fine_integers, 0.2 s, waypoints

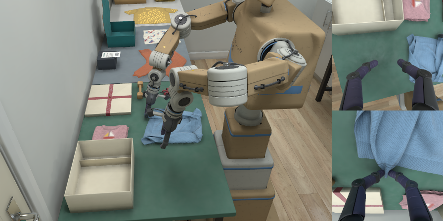R 482 -85 816, 26 0 -97, 0 100 0, 6, tips 0 -15 146, 0 8 147. L 400 252 962, 26 -17 -95, -4 -99 16, 45, tips 0 31 146, 0 -31 147. Base. Camera 393 1047 1694, -1 -80 -60, -100 2 -1
48246,-8477,81643,11,28790,-27,619,0,-1488,14609,0,791,14662,39973,25183,96209,29494,-309,3892,4498,0,3105,14617,0,-3053,14684,0,0,0

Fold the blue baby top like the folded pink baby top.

48114,-8363,81294,9,28823,101,0,0,-1052,14634,0,291,14662,39970,25182,96224,29490,-310,3897,4531,0,3104,14621,0,-3082,14689,-1,5,1
